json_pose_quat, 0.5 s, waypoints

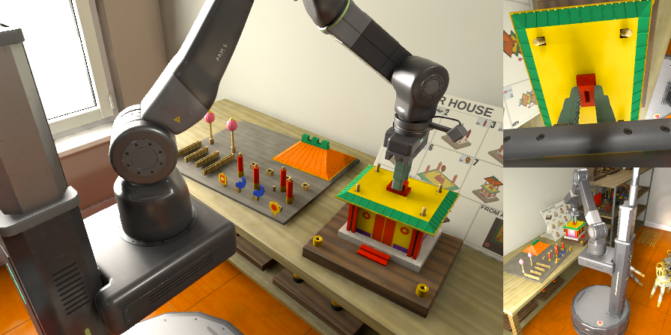R 463 -330 181, 0 0 -100, -100 -9 0, 19. Base. Camera -261 -605 651, 61 61 -52, 70 -72 -2
{"arm": {"position": [0.463, -0.330, 0.181], "rotation": [0.001, -0.739, 0.674, 0.000], "gripper": 0.019}, "base": [0.000, 0.000, 0.000]}

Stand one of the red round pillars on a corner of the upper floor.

{"arm": {"position": [0.462, -0.330, 0.184], "rotation": [0.002, -0.739, 0.674, -0.001], "gripper": 0.038}}
